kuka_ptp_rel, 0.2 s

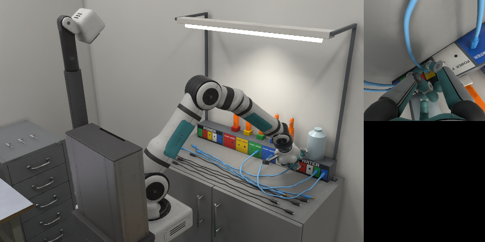R joints 19 31 99 37 22 -54, 723 -165 48, 57 5 -82, 82 6 57, 39, tips 0 28 100, 8 -6 145, 16 22 108, -16 22 108, -9 -7 144. Torso joints 528. Base. Camera -586 -857 875, 63 67 -39, 72 -70 -3

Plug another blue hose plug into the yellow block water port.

PTP_REL {A1 -0.04, A2 0.29, A3 -0.24, A4 2.39, A5 -0.65, A6 -2.17}
GRIP(38.9)
